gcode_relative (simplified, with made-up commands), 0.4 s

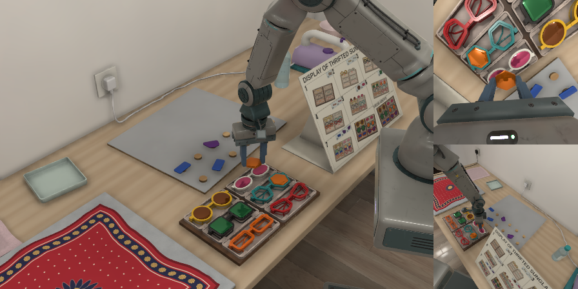R 492 -84 853, 0 0 -100, 88 47 0, 43. Base. Camera 284 1004 1719, 22 -78 -59, -97 -26 -2

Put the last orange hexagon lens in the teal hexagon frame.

G91 G1 X-34.6 Y64.9 Z-6.5 A-0.1 B-0.1 C3.6 S33.0
